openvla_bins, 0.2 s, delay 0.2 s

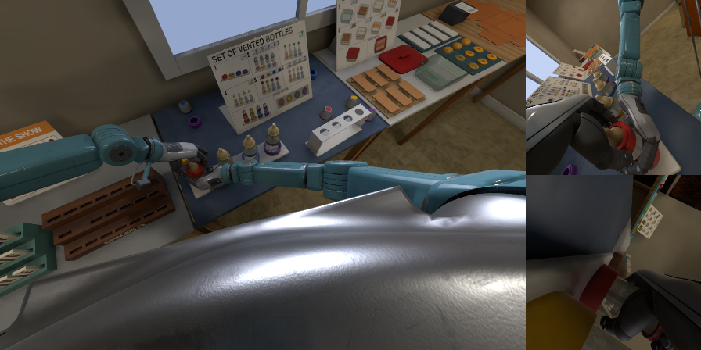R -250 -17 652, -73 -46 51, -65 69 -31, 14, tips 15 29 122, 21 63 123, 5 54 124. L -219 -24 577, 0 42 91, -82 52 -24, 47, tips 16 -12 125, 21 -75 126, 4 -74 125. Base. Camera 646, 0 -42 -91

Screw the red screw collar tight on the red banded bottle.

128 128 128 128 128 128 0 128 128 128 128 128 128 128 128 128 127 128 127 127 155 187 87 128 128 128 128 128 128 128 128 128 128 128 128
